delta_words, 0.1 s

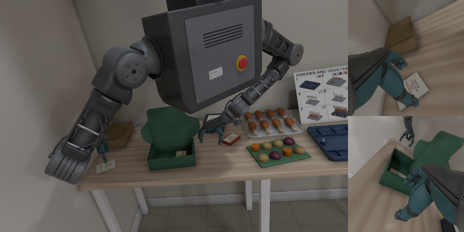R 76 584 884, -20 98 4, -94 -21 26, 72, tips 14 3 124, 24 90 125, 6 90 125, -10 41 66. L -480 602 928, 6 100 2, 20 0 -98, 84, tips 15 3 124, 24 -96 125, 6 -96 125, -10 -40 66. Base. Camera 680, -8 42 90, 98 18 0

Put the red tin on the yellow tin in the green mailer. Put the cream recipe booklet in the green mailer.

R right 31 down 7 away 28 tipnear 2 cw 9 tipright 3 open 1t500499500i500501500m500501500r500500500 L left 25 down 11 away 2 tipnear 2 ccw 6 tipleft 4 open 1t500500501i500500500m500500500r500500500 B500500500
